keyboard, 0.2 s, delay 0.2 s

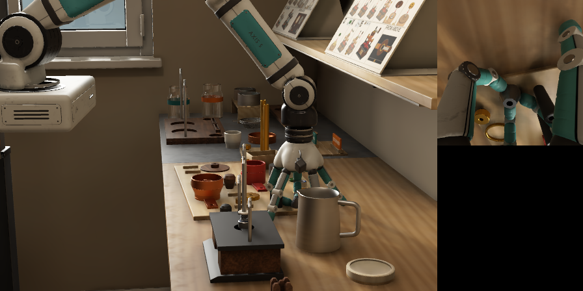R 170 479 1484, 1 100 0, -53 1 85, 27, tips 0 -22 132, 99 -32 140, 13 17 132, -13 17 132, -100 -33 140. Base. Camera 488, 0 22 97, 100 1 0

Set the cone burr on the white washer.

> a1 r28 s2 x15 index -2 1 1
